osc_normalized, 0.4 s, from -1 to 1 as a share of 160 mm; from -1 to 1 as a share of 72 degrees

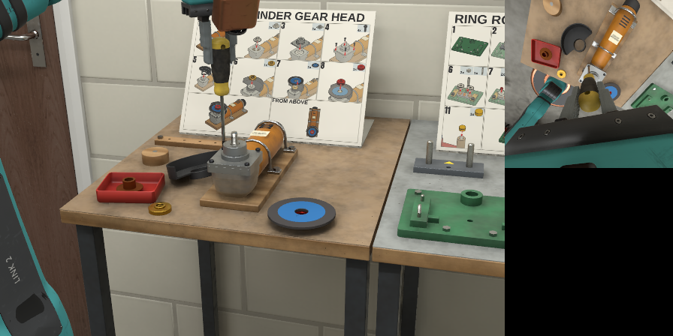R 411 -232 257, 0 0 -100, 44 -90 0, 31. Camera -780 -347 532, 92 5 -38, 4 -100 -3

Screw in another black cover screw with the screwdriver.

[-0.004, -0.011, 0.082, 0.004, -0.001, 0.305, 0.61]
